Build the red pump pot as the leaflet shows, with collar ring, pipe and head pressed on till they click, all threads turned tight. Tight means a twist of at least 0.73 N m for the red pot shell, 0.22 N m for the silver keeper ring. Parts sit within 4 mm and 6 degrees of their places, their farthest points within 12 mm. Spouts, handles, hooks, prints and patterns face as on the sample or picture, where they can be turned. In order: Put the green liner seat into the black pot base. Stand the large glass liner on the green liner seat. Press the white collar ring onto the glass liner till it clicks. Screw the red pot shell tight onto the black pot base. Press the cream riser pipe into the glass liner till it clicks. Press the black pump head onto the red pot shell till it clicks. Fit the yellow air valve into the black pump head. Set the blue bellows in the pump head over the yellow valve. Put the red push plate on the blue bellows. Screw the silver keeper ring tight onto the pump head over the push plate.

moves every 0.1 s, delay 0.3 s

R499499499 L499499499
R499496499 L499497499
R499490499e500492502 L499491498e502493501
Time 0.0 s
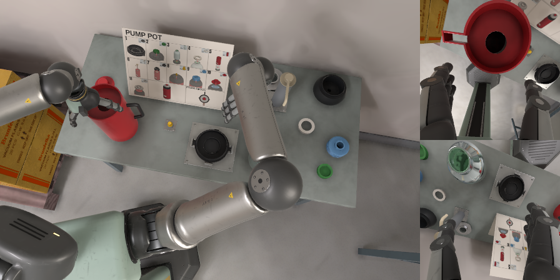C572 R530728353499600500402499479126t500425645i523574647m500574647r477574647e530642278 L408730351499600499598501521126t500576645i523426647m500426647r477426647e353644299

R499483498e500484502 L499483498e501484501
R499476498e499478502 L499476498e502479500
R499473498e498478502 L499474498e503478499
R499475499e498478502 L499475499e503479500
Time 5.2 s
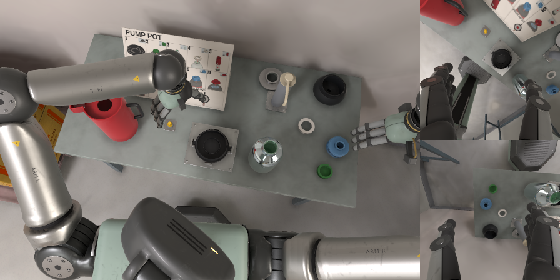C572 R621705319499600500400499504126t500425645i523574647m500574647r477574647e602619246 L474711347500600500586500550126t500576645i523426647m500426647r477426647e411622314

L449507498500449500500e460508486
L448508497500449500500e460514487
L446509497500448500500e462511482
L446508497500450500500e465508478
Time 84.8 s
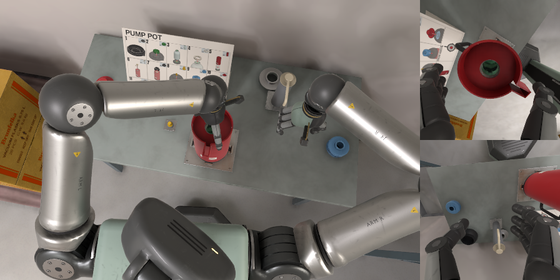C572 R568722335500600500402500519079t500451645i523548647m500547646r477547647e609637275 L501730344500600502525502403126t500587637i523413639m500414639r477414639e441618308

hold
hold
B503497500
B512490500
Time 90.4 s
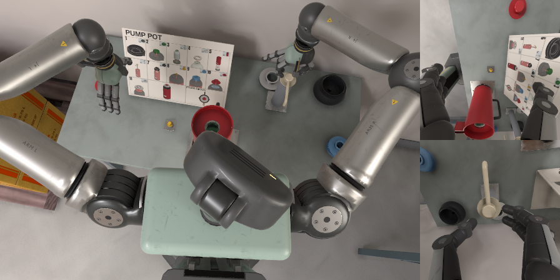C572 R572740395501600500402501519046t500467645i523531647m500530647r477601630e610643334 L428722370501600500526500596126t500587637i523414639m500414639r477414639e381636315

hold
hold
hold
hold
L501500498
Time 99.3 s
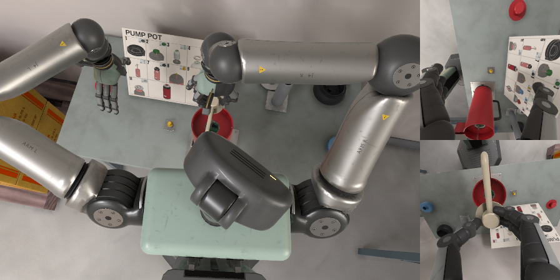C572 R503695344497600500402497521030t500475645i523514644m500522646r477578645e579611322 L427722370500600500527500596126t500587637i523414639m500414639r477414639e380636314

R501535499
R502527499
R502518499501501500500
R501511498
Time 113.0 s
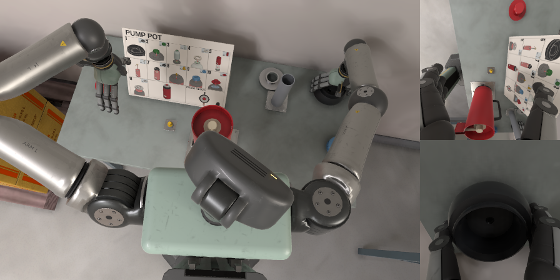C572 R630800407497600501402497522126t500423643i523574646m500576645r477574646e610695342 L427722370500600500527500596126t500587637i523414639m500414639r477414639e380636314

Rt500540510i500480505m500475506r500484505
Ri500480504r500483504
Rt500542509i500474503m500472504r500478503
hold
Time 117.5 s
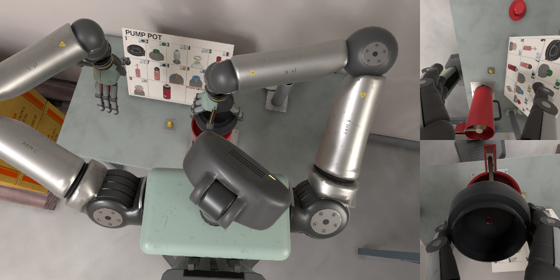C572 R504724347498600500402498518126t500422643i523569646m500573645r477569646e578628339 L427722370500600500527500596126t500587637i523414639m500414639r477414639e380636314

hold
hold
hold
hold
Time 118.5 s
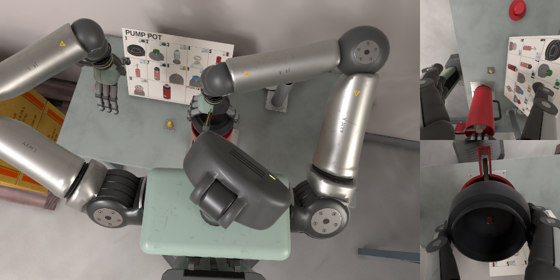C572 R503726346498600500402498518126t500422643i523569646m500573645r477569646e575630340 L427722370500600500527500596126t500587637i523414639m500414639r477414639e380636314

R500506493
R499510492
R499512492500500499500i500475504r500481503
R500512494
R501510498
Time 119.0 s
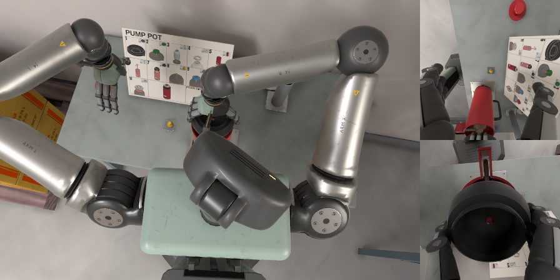C572 R502728345498600500402498518126t500422643i523569646m500573645r477569646e575630341 L427722370500600500527500596126t500587637i523414639m500414639r477414639e380636314

R501508499
R501507499
R501507499
R501508499e498503502
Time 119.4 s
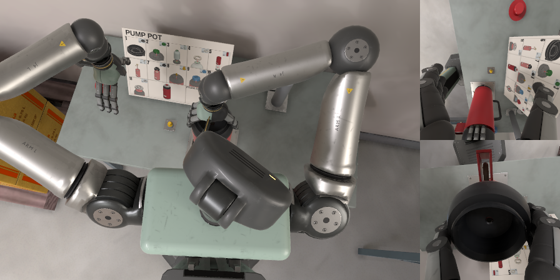C572 R502733343499600500402499518126t500422643i523569646m500573645r477569646e573633343 L427722370500600500527500596126t500587637i523414639m500414639r477414639e380636314

R501511499e497504503
R501513499t500541509r500475504
R502513499
hold
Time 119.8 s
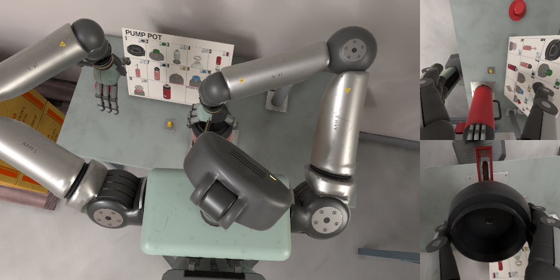C572 R502735343499600500402499518126t500422643i523569646m500573645r477569646e572634344 L427722370500600500527500596126t500587637i523414639m500414639r477414639e380636314

hold
R502510498
R502507498
R502503498
R501499498
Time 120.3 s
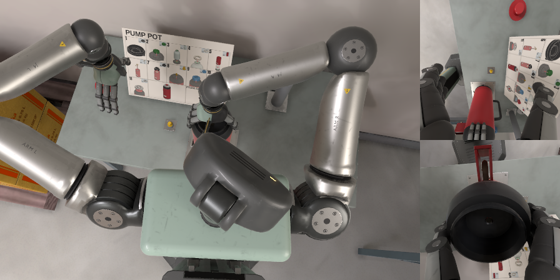C572 R502735343499600500402499518126t500422643i523569646m500572645r477569646e572634344 L427722370500600500527500596126t500587637i523414639m500414639r477414639e381636315

R501497498
R501495498
R501494498
hold
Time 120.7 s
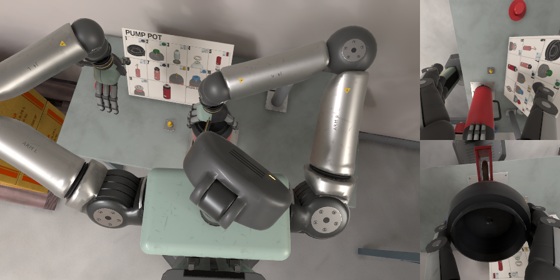C572 R502735343499600500402499518126t500422643i523569646m500572645r477568646e572634344 L427722370500600500527500596126t500587637i523414639m500414639r477414639e381636315

R501496499
hold
Rt500531508i500482503m500479504r500482503
R501500499t500510504i500494502m500493502r500494502
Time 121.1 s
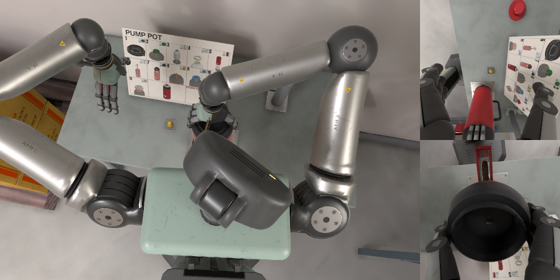C572 R502734343499600500402499518126t500422643i523569646m500572645r477568646e572634344 L427722370500600500527500596126t500587637i523414639m500414639r477414639e380636314

R501502499t500499500i500501500m500501500r500501500
hold
hold
Rt500501500i500501500m500500501r500501500
Rt500499499i500503500m500502500r500503500
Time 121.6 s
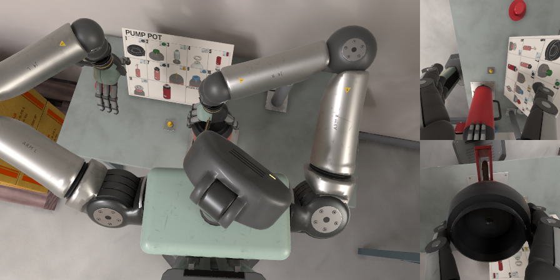C572 R502735343499600500402499518126t500419642i523571646m500574645r477570646e572634344 L427722370500600500527500596126t500587637i523414639m500414639r477414639e380636314

Rt500496497i500508498m500507498r500508498
Rt500493496i500510496m500509496r500511496
Rt500492495i500511494m500509495r500512494
Rt500495496i500508495m500506496
Rt500498499
Rt500501500m500501499
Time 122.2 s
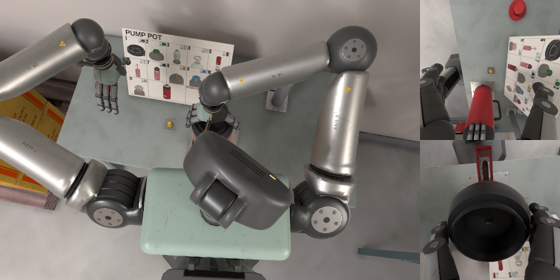C572 R502735343499600500402499518126t500416640i523578644m500581643r477578644e572634344 L427722370500600500527500596126t500587637i523414639m500414639r477414639e380636314

R501496498t500501501
R501492498
R501485499
R501479499
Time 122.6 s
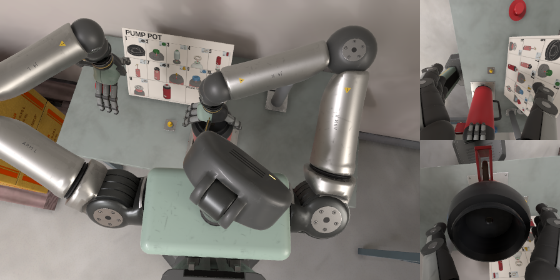C572 R502735343499600500402499518126t500411637i523585640m500586639r477586640e572634344 L427722370500600500527500596126t500587637i523414639m500414639r477414639e380636314

R501474499e505485489
R501471498
R500472498
R501476498
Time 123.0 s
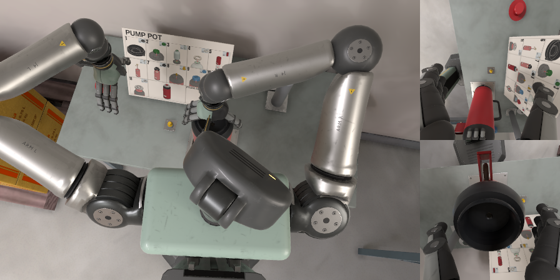C572 R502729343499600500402499518126t500412637i523586639m500586639r477586639e573631342 L427722370500600500527500596126t500587637i523414639m500414639r477414639e380636314

R501483499
R501489499
R501495499
hold
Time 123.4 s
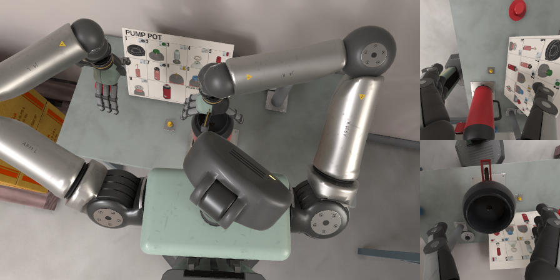C572 R502718343499600500402499518126t500412638i523586639m500586639r477586639e576625337 L427722370500600500527500596126t500587637i523414639m500414639r477414639e380636314

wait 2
Lt500499501i500498499m500502501r500498499
Lt500495504i500493496m500506504r500495497
Lt500491506i500488493m500509506r500491495
Lt500489507i500486491m500510506r500489493
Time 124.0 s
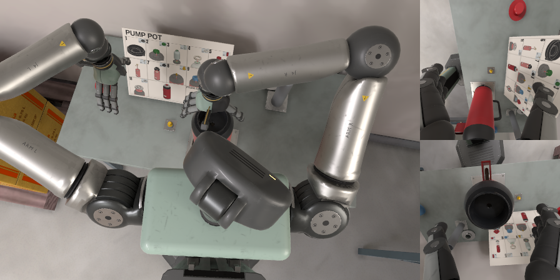C572 R502715343499600500402499518126t500412638i523586639m500586639r477586639e576624336 L427722370500600500527500596126t500587637i523413639m500414639r477414639e380636314

hold
Lr500495497
hold
Lr500498499
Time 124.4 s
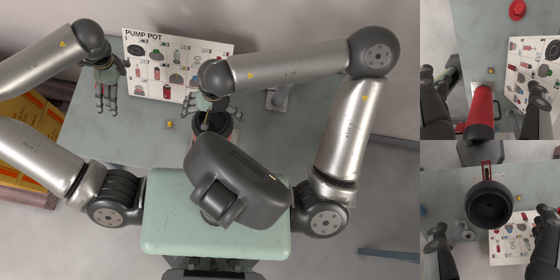C572 R502715343499600500402499518126t500412638i523586639m500586639r477586639e576624336 L427722370500600500527500596126t500579643i523400631m500423645r477404633e380636314

R502499499 Lt500498500m500503500r500497498
R506500500 L503503498t500495500m500506501
R512501501 L506508498t500492500m500509500
R522501503 L510516498t500490500m500510500
R531502505e528502494 L514523498t500490500m500511500
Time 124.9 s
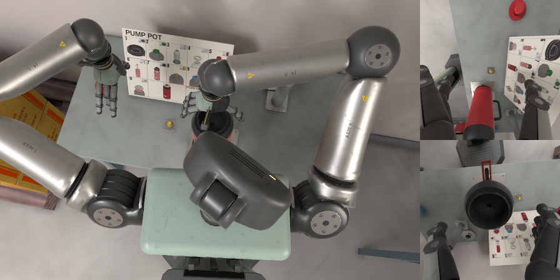C572 R502715343499600500402499518126t500412638i523586639m500586639r477586639e576624336 L427722370500600500527500596126t500575645i523397629m500426646r477399630e380636314

R542503507e536503491 L519532497t500491500m500510500
R549503508e542506488 L522539497t500493499m500511500
R553503508e544507484 L524544496t500494499m500511500e508521527
R555504509e541501476 L524546496t500494499m500511500e507531530
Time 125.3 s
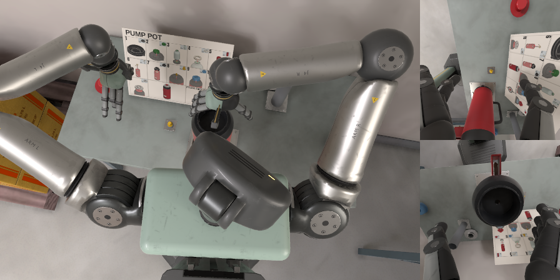C572 R510716345499600500402499518126t500412638i523586639m500586639r477586639e584625334 L430729370500600500527500596109t500565646i523397629m500438647r477397629e381638318

R555504509499500499500e538501474 L524546496500500499500t500493500m500511500e510532530
R556503509e537507476 L524547496t500492500m500512500e514529529
R555503509e535511477 L523546497t500491500m500512500e515533527
R555504509e529505474 L523546497t500491500m500512500e517533526
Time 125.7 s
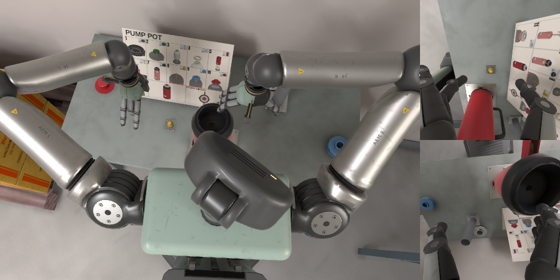C572 R533718349498600500402498518126t500412638i523586639m500586639r477586639e603626327 L440748369499600500527500596088t500557645i523397629m500451647r477397629e385647329

R555504509500501499500e526505474 L522545496t500491500m500512500
R554503509e524510478 L520541497t500491500m500512500e518531520
R553504509e522514481 L515536497t500491500m500506500e512533514
R550503509 L511529498t500491500m500505500
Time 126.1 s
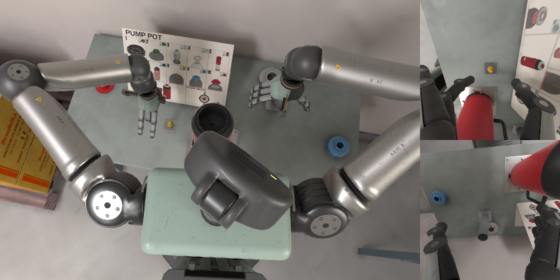C572 R557720354499600499402499518126t500412638i523586639m500586639r477586639e619630315 L450769368500600499527501596066t500548645i523397629m500465647r477397629e392661342

R542502507 L506519498t500490500m500503500
R533502505 L502512498t500488500
R523501504 L500506499t500488500
R513500502 Lt500496499m500507498r500501501
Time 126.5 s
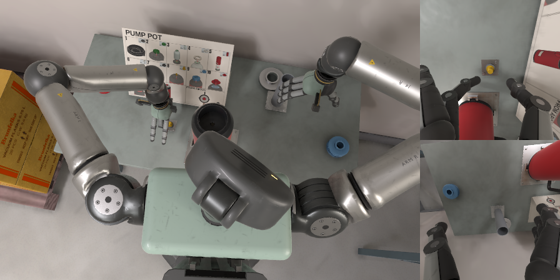C572 R580721359499600500402499519126t500412638i523586639m500586639r477586639e630635305 L457785367500600499527501596046t500539645i523397629m500475647r477397629e398673349

R506500500 Lt500488496i500503503m500520492r500503503
Lt500497500i500501500m500499500r500501500
Lt500496499m500501500
Lt500501502i500498498m500489504r500498498
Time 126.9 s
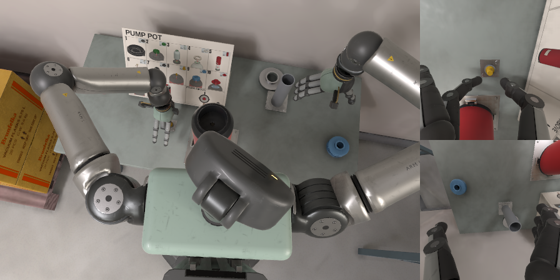C572 R591722361499600500402499519126t500412638i523586639m500586639r477586639e634639302 L458789367500600500527500596031t500527645i523397629m500479647r477397629e399675349

hold
hold
R498498499
R497498499 L499499499
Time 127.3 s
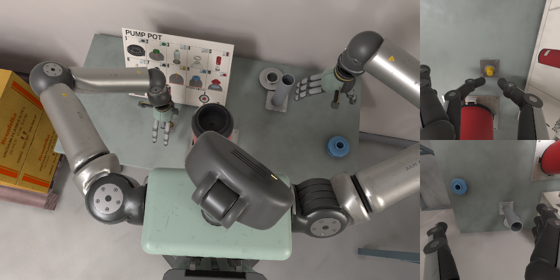C572 R592722361499600500402499519126t500412638i523586639m500586639r477586639e634639301 L458789367500600500527500596022t500523644i523399630m500483645r477399630e399675349

hold
hold
hold
L500504499
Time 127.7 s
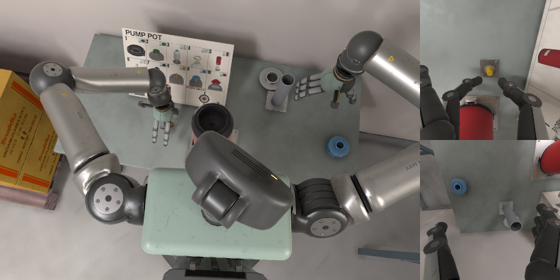C572 R591722361500600500402500519126t500412638i523586639m500586639r477586639e634639302 L458788367500600500527500596028t500524645i523397629m500478647r477397629e399675349

L500510499
L499516499
L499519499
L500516499
